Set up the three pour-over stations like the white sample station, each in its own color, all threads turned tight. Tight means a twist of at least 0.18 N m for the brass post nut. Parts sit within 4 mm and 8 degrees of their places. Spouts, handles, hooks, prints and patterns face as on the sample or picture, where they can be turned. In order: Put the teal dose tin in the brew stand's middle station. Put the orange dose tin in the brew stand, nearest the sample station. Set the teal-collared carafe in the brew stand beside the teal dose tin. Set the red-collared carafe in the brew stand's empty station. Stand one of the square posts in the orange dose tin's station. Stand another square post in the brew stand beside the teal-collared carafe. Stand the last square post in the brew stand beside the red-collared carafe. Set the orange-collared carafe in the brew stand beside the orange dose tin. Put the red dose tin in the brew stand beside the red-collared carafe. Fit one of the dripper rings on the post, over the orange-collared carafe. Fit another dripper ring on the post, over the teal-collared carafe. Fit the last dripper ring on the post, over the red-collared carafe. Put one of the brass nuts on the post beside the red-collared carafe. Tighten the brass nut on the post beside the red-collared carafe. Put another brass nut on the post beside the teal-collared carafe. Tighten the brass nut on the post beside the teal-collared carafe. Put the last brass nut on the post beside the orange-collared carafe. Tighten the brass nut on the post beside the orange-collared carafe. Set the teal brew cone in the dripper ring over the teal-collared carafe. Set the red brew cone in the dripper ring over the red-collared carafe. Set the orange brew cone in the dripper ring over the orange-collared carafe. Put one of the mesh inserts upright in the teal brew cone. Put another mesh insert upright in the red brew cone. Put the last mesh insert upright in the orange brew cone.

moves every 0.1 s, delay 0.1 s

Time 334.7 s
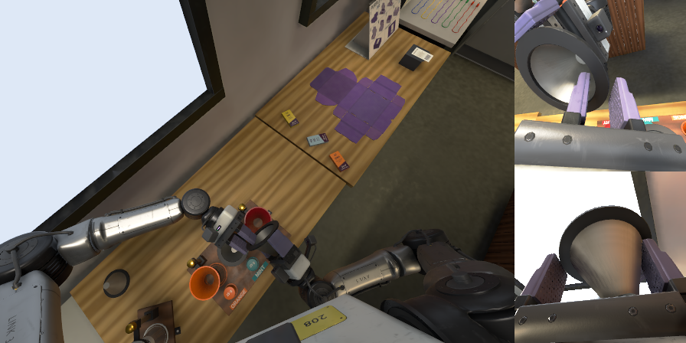C569 R504636257432482571470595495090e614643248 L495643252580521444442549435023e389607242 E480569

L500500500500500500497
hold
L499500500500500500497
hold
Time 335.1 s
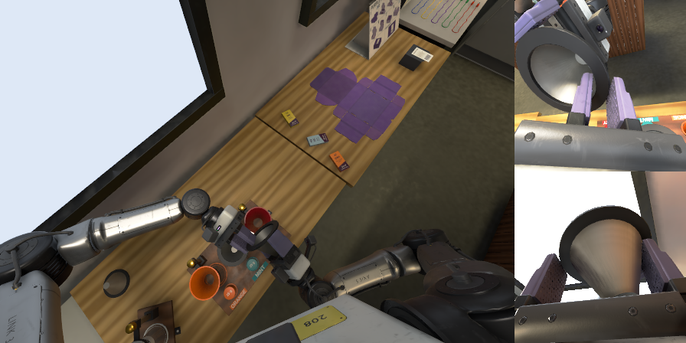C569 R504636257432482571470595495090e614643248 L495643252580521444442549435019e389607242 E480569

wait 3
R500500500501500500504
hold
R500500500500500500500
hold
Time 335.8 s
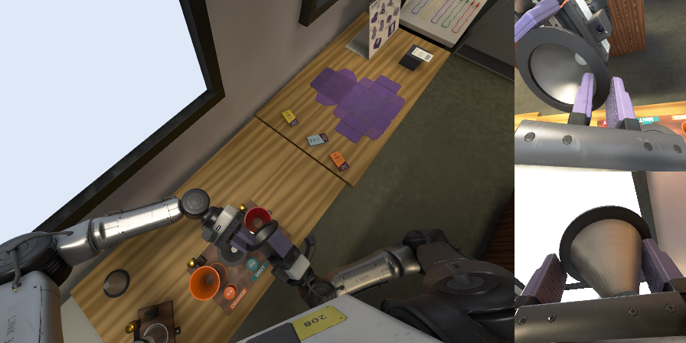C569 R504636257432482571470595496090e614643248 L495643252580521444442549435019e389607242 E480569

L500500500500500501497
hold
hold
hold
